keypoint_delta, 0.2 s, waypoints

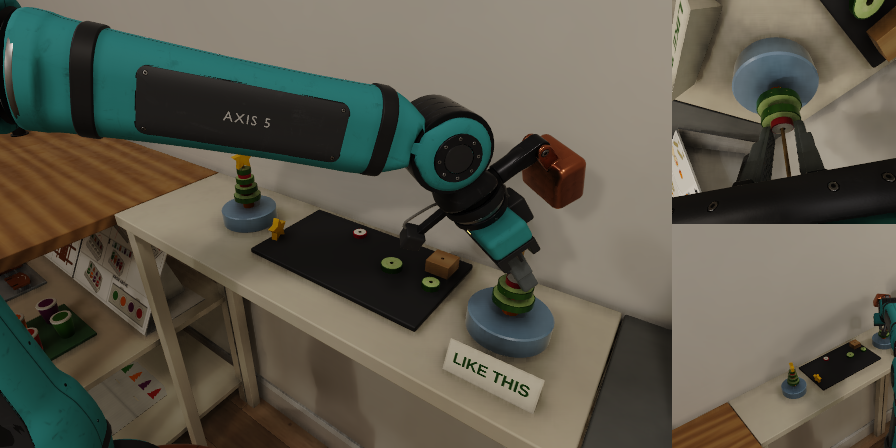R 224 334 454, 55 83 12, -20 0 98, 24. Camera 429, -1 49 87, 100 3 0

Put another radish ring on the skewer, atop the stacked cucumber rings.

R500500500503500485497500515
